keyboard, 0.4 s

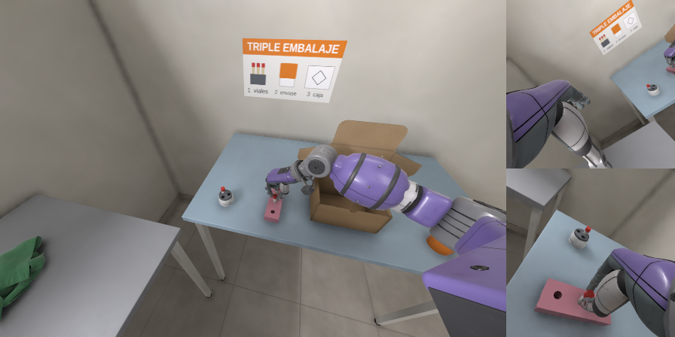R 79 474 378, 0 100 0, -86 0 51, 2, tips 15 35 124, 16 60 125, 7 44 70, -10 40 62. L -428 177 131, 5 97 25, -22 26 -94, 96, tips 15 12 123, 21 -106 124, 4 -106 125, -13 -107 122. Base. Camera 530, 0 67 74, 100 0 0

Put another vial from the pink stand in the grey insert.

R> r2 x2 middle 0 0 -4 ring 0 1 -3
